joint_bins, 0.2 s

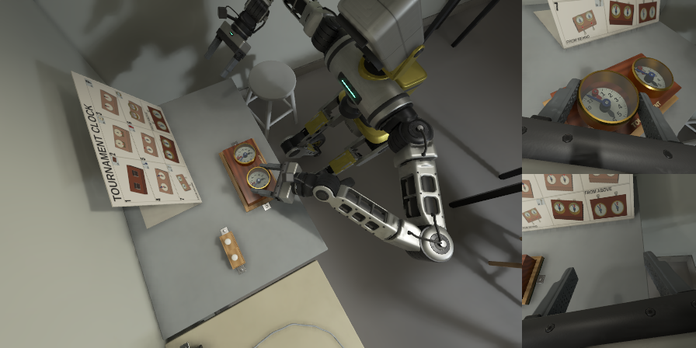R joints 112 88 -90 134 -109 61 42, 444 -297 954, 81 14 -57, 18 -98 0, 87. L joints 83 65 -81 126 -116 35 28, 483 115 889, 63 -62 -47, -71 -71 -1, 74. Torso joints 230. Base. Camera 595 317 1578, -17 -29 -94, -89 45 2

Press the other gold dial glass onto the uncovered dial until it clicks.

128 128 128 128 128 128 128 202 124 128 127 128 122 125 130 144 128 128 128 128
